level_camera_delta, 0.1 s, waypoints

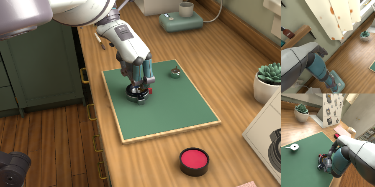R -30 442 664, 2 100 2, 56 0 -83, 4, tips 24 40 133, 27 74 136, 9 56 79. L 121 196 1044, 0 100 0, -100 0 9, 119, tips 22 14 152, 30 -130 154, 6 -130 154. Camera 491, -2 58 82, 100 4 0

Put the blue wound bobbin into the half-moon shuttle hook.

R500503500500500500496t501507497i501493497m500500500 L500500500
